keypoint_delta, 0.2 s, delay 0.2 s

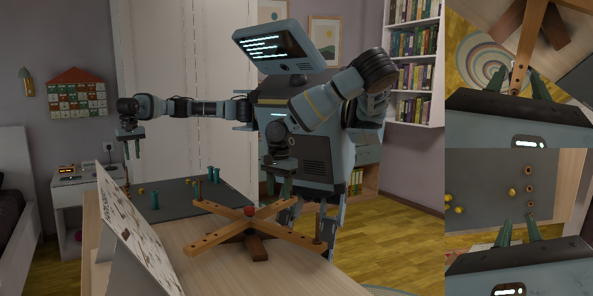R -383 321 1337, 0 100 2, -90 1 -44, 30. L 170 380 1010, 0 100 0, -71 0 70, 52. Base. Camera 482, -1 22 98, 100 3 0

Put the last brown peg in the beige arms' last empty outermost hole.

R458523539498500499498500499 L500500500 B500500500
